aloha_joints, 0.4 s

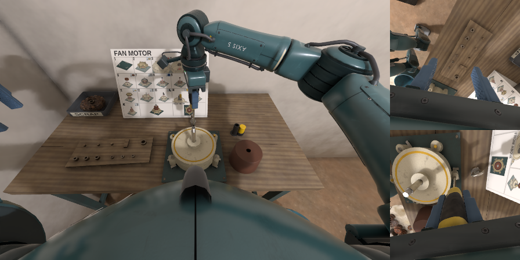R joints 92 10 -82 78 -90 98 147, 487 5 191, -1 0 -100, 98 19 0, 29. L joints 135 86 -103 119 -71 115 -33, 311 390 298, 1 0 -100, 94 34 1, 62. Torso joints 389. Base. Head 0 50. Camera 107 0 492, 64 0 -77, 0 -100 0
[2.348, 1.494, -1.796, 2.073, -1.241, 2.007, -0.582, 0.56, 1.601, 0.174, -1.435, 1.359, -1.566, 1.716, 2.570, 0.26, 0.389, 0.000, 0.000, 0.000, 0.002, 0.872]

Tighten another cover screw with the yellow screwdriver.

[2.348, 1.494, -1.796, 2.074, -1.241, 2.007, -0.582, 0.56, 1.607, 0.164, -1.435, 1.344, -1.564, 1.722, 1.729, 0.00, 0.389, 0.000, 0.000, 0.000, 0.002, 0.872]
